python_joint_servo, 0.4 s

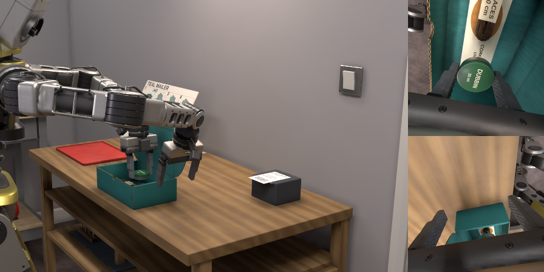R joints 89 55 -102 92 -72 69 -68, 459 -231 923, -6 34 -94, -99 -17 0, 100. L joints 83 12 -99 88 -96 73 -4, 426 -26 886, 1 -10 -100, 99 16 0, 54. Torso joints 437. Base. Camera -173 -1682 1423, 43 87 -23, 90 -44 1
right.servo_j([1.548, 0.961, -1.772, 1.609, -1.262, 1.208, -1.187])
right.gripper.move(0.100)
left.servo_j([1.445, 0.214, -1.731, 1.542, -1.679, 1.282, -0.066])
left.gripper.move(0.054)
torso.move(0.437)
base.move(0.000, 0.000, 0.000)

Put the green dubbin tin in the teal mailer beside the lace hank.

right.servo_j([1.547, 0.961, -1.771, 1.609, -1.261, 1.208, -1.188])
left.servo_j([1.353, 0.184, -1.784, 1.464, -1.754, 1.197, -0.087])
left.gripper.move(0.044)
